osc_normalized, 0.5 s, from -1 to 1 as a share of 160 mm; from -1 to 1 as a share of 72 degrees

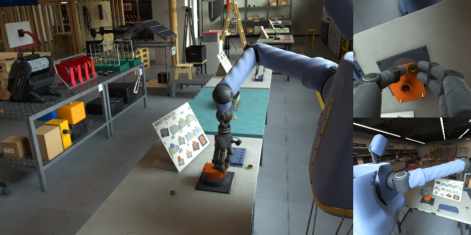R 538 -259 110, 0 1 -100, 35 94 1, 26, tips 0 -25 176, 15 23 178, -15 23 178. Base. Camera 282 1134 871, 31 -89 -33, -95 -31 -5

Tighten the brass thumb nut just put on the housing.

[0.017, -0.001, 0.002, -0.001, -0.006, 0.671, 0.66, 0.000, 0.000, 0.000, 0.000, 0.000, 0.000, 0.000, 0.000, 0.000, 0.000, 0.000, 0.000]
